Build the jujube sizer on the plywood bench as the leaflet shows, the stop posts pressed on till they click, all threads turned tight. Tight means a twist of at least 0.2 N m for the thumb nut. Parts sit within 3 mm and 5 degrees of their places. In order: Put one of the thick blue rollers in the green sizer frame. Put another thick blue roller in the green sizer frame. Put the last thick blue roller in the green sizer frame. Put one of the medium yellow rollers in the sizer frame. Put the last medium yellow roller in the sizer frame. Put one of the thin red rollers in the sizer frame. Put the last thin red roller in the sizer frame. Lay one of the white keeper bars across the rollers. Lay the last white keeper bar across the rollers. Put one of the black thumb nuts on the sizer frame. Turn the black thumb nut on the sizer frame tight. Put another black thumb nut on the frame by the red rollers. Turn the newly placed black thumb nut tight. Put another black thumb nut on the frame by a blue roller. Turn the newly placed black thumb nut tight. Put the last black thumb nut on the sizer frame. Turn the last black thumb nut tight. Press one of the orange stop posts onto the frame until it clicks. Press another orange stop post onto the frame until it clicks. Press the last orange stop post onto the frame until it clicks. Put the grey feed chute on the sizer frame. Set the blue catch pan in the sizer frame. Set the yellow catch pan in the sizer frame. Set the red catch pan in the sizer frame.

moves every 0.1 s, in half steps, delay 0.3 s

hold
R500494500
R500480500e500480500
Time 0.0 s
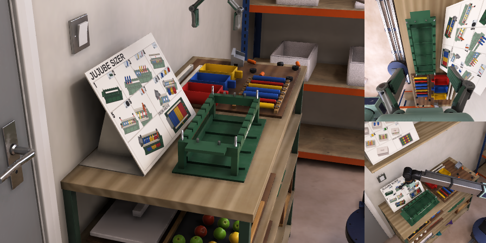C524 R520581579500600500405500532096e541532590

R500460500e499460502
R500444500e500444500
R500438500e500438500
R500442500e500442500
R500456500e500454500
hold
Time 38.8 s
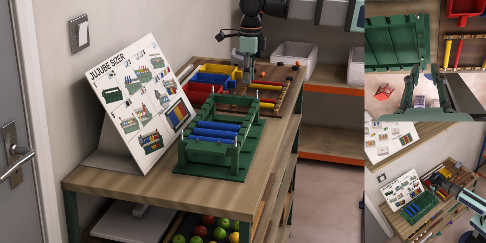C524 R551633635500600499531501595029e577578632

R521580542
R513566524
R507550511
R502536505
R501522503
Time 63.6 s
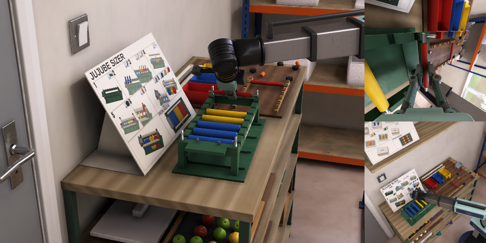C524 R537642622520571567520430568013e550600588

R500526500
hold
hold
hold
hold
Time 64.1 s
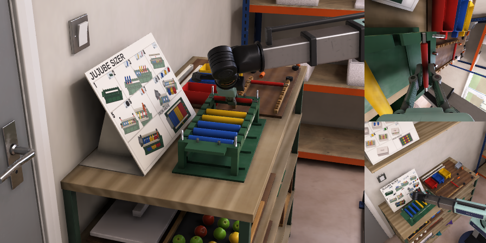C524 R537647622520571568520430568013e550604588

R500502500500500500510
R500502500500500500508
hold
R500500500
hold
hold
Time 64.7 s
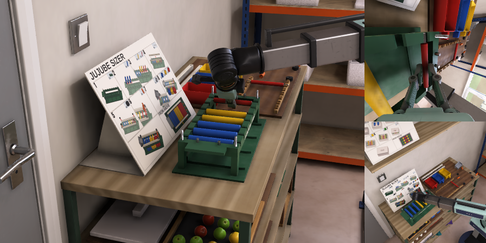C524 R537648622520571567520430568020e550604588

R499490491
R495476483
R495448479
R497422486500500500503
R507414511494500500500
R522422540487502500500
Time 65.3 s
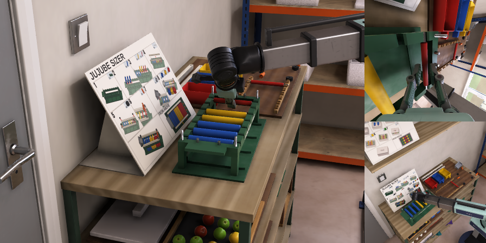C524 R536645620520571567520430568021e549602586

R538448576477502498500
R552474602471504498500
R559494618467504498500
R562506625465504498500
R562514625465504498500
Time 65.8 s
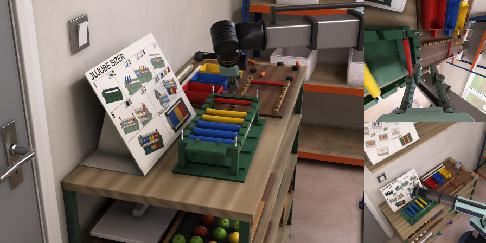C524 R541632629521577560520437575024e553588597

R562520625464504499500
R562526625463504501500
R562530625464504504500
R562534625467504509500
R561534625469504514500
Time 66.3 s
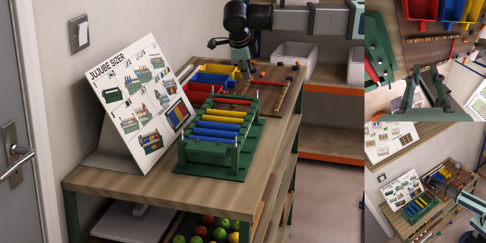C524 R553634653523589539522456587024e564584628

R561534625472504519500
R561534625473504522500
R561534625474504524500
R559534622474504524500
R555534612477504521500
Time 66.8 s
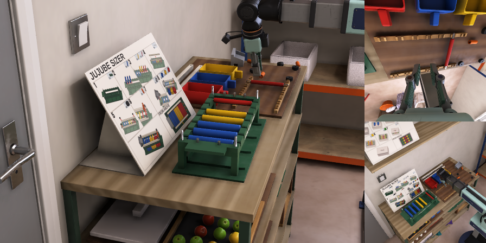C524 R565641678515597517528479594024e579586658

R546534596480502518500
R532536569487502512500
R520538544491502507500
R511536521
R505532508499500502500
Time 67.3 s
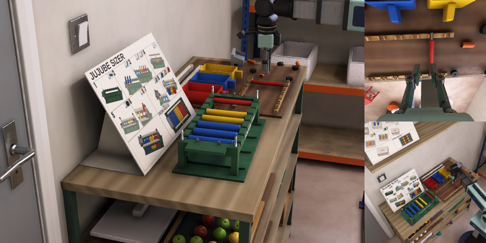C524 R575648698502600502531498595024e594590683

hold
hold
R500504500
hold
hold
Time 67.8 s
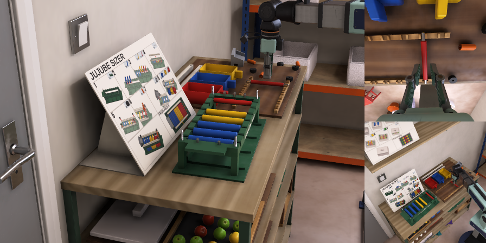C524 R576653701500600500532500595024e596595686

R500508500
R498516499
R499528497
R499536497
R499536497
R499530497
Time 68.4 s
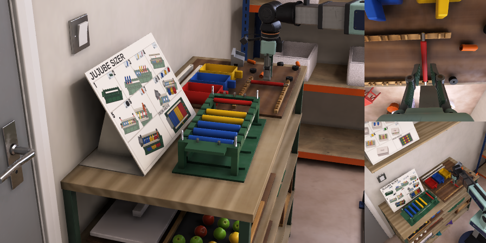C524 R576656701500600500531500595024e595597686

R500520500
R500510500
hold
R500502500500500500476
R500500500
